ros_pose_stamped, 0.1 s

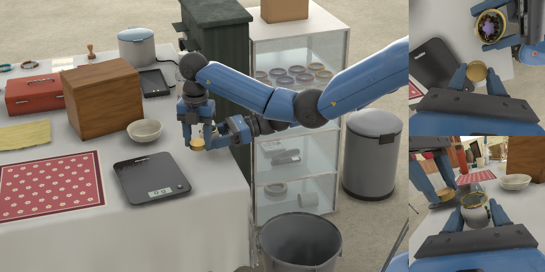R 695 226 50, 69 71 -15, 71 -70 0, 57. L 671 303 89, 1 0 -100, -96 -27 -1, 46. Camera -120 1439 899, 49 -72 -50, -84 -53 -5
right_pose: {position: {x: 0.6947, y: 0.2260, z: 0.0500}, orientation: {x: -0.698, y: -0.293, z: -0.603, w: 0.253}}
right_gripper: {position: 0.0573}
left_pose: {position: {x: 0.6712, y: 0.3026, z: 0.0891}, orientation: {x: -0.798, y: 0.602, z: -0.003, w: 0.002}}
left_gripper: {position: 0.0456}

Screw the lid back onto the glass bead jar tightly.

right_pose: {position: {x: 0.6946, y: 0.2260, z: 0.0502}, orientation: {x: -0.698, y: -0.293, z: -0.603, w: 0.253}}
right_gripper: {position: 0.0408}
left_pose: {position: {x: 0.6787, y: 0.2695, z: 0.1259}, orientation: {x: -0.885, y: 0.466, z: 0.001, w: 0.000}}
left_gripper: {position: 0.0327}
